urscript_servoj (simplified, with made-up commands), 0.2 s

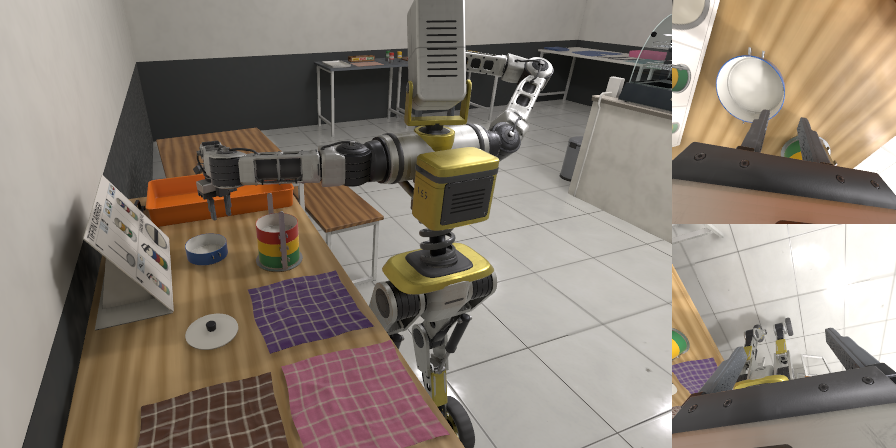R joints 138 51 -109 114 -56 97 -120, 347 -206 372, 0 0 -100, 0 -100 0, 110. L joints 91 77 -100 79 92 -81 20, 419 519 134, 0 0 -100, 30 -95 0, 40. Torso joints 435. Base. Camera -862 620 760, 82 -32 -48, -37 -93 0
right: servoj([2.4091, 0.8968, -1.8939, 1.9843, -0.9702, 1.6941, -2.1015])
right: rq_move(0)
left: servoj([1.5896, 1.3506, -1.7497, 1.3869, 1.6042, -1.4166, 0.3404])
left: rq_move(162)
set_torso([0.435])
set_base([0.000, 0.000, 0.0000])

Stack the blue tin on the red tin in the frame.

right: servoj([2.4097, 0.8967, -1.8936, 1.9834, -0.9693, 1.6954, -2.1019])
left: servoj([1.5652, 1.3284, -1.8386, 1.3592, 1.6270, -1.3026, 0.3303])
set_base([0.000, 0.000, -0.0003])
